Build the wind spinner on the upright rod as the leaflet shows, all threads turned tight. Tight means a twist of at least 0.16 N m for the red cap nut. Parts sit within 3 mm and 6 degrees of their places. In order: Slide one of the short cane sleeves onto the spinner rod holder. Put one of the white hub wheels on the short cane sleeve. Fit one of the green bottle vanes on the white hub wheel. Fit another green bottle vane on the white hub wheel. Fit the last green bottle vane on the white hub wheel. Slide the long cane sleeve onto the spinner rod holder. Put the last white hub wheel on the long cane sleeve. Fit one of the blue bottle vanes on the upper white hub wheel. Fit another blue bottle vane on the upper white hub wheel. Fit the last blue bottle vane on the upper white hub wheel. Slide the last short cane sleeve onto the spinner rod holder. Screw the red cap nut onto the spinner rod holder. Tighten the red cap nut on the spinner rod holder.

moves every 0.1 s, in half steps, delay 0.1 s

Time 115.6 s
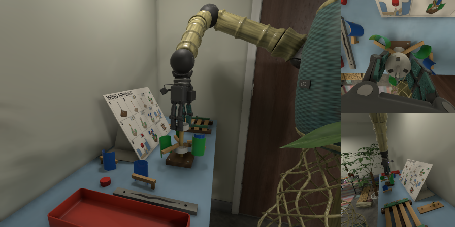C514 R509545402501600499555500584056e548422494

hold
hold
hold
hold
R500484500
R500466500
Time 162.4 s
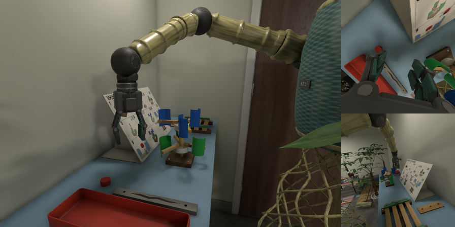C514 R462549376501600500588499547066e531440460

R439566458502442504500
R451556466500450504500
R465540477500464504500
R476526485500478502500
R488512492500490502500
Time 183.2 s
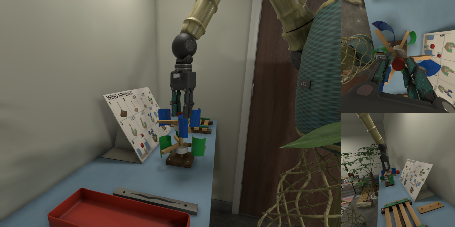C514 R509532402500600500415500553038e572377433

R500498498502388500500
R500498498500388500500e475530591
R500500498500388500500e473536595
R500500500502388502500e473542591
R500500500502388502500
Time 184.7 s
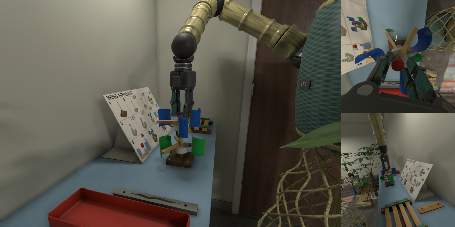C514 R509532402500600500588500453038e554410492

R500500500502394502500
R500498498502398502500e491538526
R502500498502396502500
R500502500502396502500e493538524
R500500500502396500500
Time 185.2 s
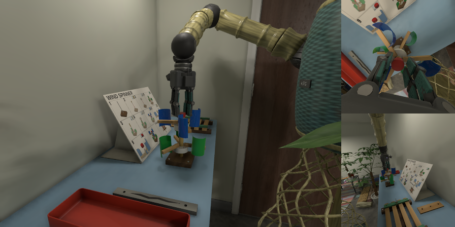C514 R509532402500600500587500549038e552421500

R500500500502396500500e495534520
R500500498500398502500
R500500500500398502500e495532518
R500500500502398502500e493532516
R500500500502398502500
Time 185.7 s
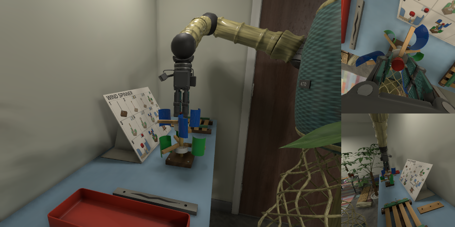C514 R509532402500600500508500600038e550430505

R502500498502398502500e496526508
R502498498502396502500
R500500500502398502462e496526508
R500500500502424500500
R500502500500466500500
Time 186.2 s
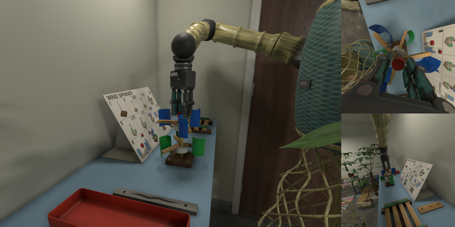C514 R509532402500600500422500562033e549437508

R500502500500492500500
hold
R500502498500528500500e500498498
R500502498500570500500
R500502498498596498500e502478490
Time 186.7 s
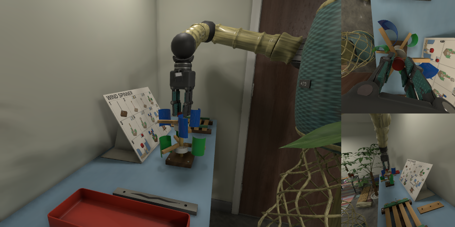C514 R509532402500600500417500556028e549437508

R500502500498604498500e502480492
R500502500498604498500
R500502500498604498500e504474488
R500502500498604498500
R500502500496604498500e504476488
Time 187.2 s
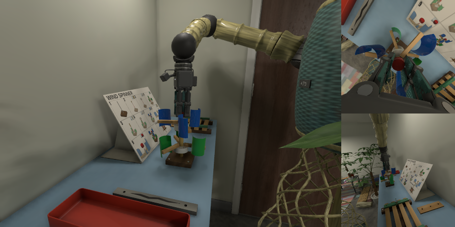C514 R509532402500600501497499600028e550430505

R500502500496604498500
R500502502498604498500e506470486
R500502502498604498500e506472486
R500502502498602500500e507470482
R500502502500602498500
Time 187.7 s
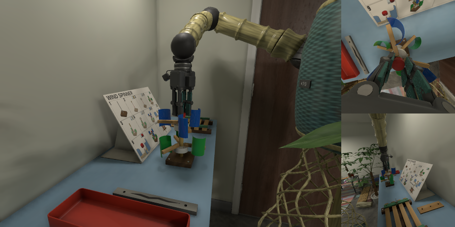C514 R509532402500600500582500557028e551422501

R502502502500606498500e507464474
R502502502498606498500
R502502502498608498500e509460470
R502502502500608498500
R502502502500608496500e509456460
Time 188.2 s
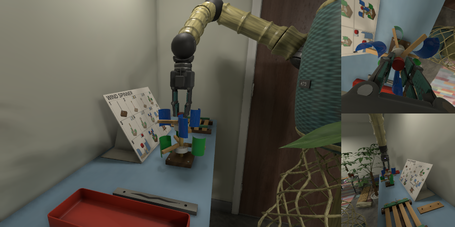C514 R508532402499600499592500462028e554412494

R502504500498608496500
R502504500498608498500e514456454
R504504500498612498500
R504504500498612498500e516452445
R504504500498614498500
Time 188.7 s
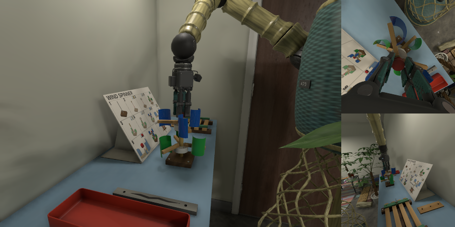C514 R508532402499600500515500401028e557399481

R504504500498614498500e518452431
R504504500498612498500
R504504500498612498500
R504504500498614498500e523460417
R502504500498614500500
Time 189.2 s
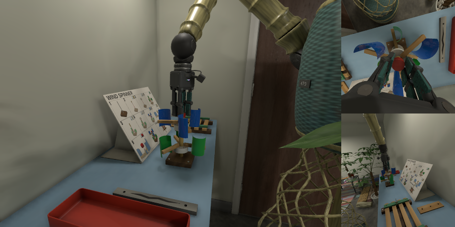C514 R508532402500600500420500440028e563386461

R502506500498614500500e525470411
R502506500500614498500
R502506502500614498500e523478407
R502506502500610500500
R502506502500596500500e519490423
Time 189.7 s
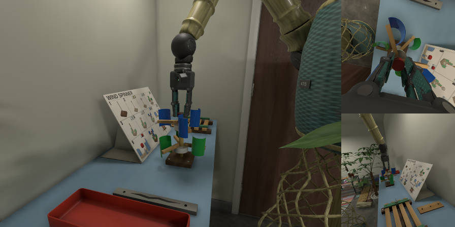C514 R509532402500600499410500543028e570378439

R502506502500582498500
R502506504500570498500e516498431
R502506504500540500500
R500506502502514500500
hold
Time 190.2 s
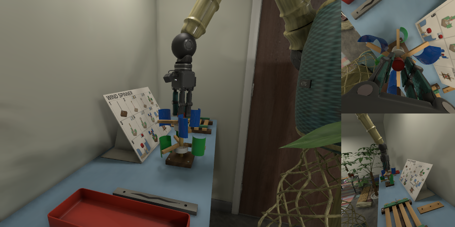C514 R509532401500600500458500591028e575376422

hold
R500506504500498500510
hold
R500504502
R500498498502500500500
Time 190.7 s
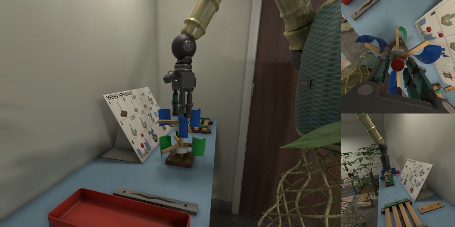C514 R509533402500600499459501591038e574376422

R502498498502490500500
R502500498502446500500
R500500500500404500500
R500500500500388500500e475510589
R500500500502384500500
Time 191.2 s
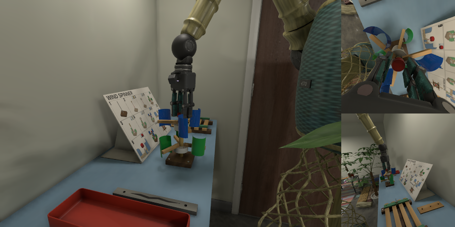C514 R509533402500600500428500569038e572376428

R500498498502384500500e475520591
R500498498502384500500
R500500500500384500500e473530595
R500500500500386500500e473536595
R500500500502384502500e473542591
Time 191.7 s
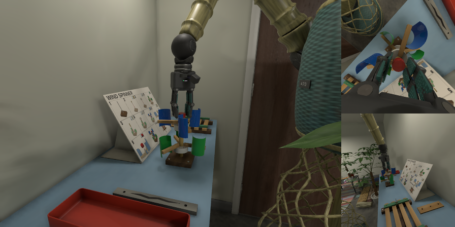C514 R509532402500600500406500467038e565382452

R502500498502386502500
R502500498502386500500e475548581
R500500500502386500500
R498500500500386500500e480554571
R500500500500386502500e482556567
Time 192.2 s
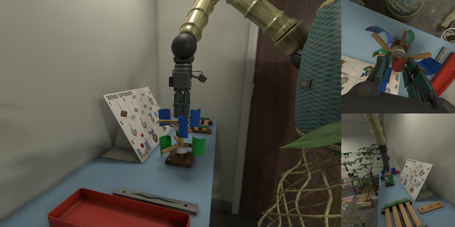C514 R509533402500600500487500401038e559394475

R502500500502388502500e484554559
R502500498502390502500
R500500498502392502500e487548544
R500500500502394502500
R500500500502394500500e489544536
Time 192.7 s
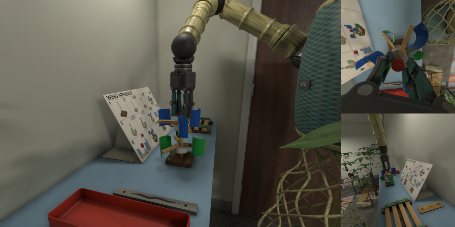C514 R509532402500600500581500441038e554408491

R500500500502396500500
R500500500502396502500e491542530
R500500498502394502500
R500500500502396502500e493538526
R500500500502396502500
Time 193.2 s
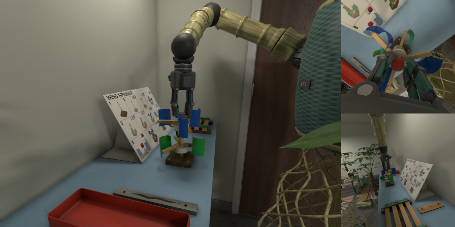C514 R509533402500600500593500536038e552420499

R502500498500408500462e493532518
R500498498500446500500
hold
hold
R502502500500514500500
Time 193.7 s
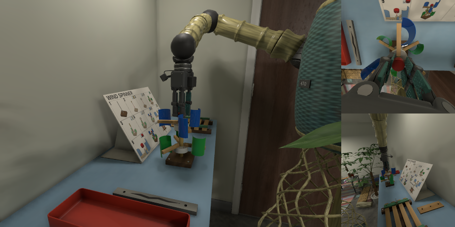C514 R509532402500600500554500584028e551426503

R502502500500552500500e502484492
R502502500498588498500
R502502500498602498500e507468480
R502502500498604498500
R502502500498604498500e507466476
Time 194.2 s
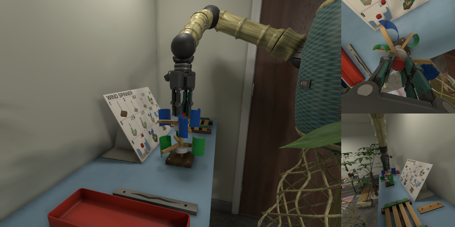C514 R509532402500600500590500543028e552420500

R502502500498606498500
R502502500498606498500e509462470
R502502500498610498500
R502502500498610496500e511458464
R502502500498610496500e509460462
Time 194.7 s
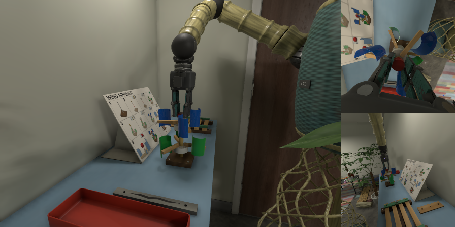C514 R508532402499600500585501448028e554409491

R502502500498610498500
R502502500498614498500e514452448
R502502500498614498500
R502504500496614498500e518452439
R502504500496616498500
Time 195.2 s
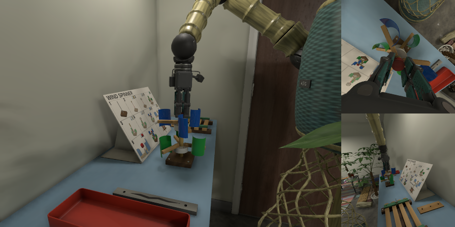C514 R508532402499600501497501400028e558396477

R502504500496616498500e521454427
R502504500498614498500e523458425
R502504500498614498500
R502504500498616500500e525464413
R502504500500616500500
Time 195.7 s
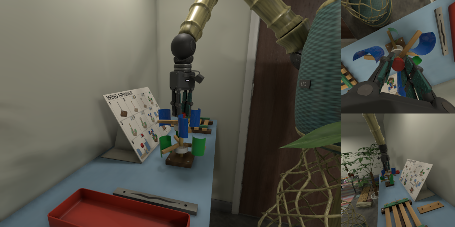C514 R508532402500600500410500456028e564384457

R502506502500614498500
R502506502500614500500e523480409
R502506502500616500500
R502506502498618498500
R502506502500594498500e519494425
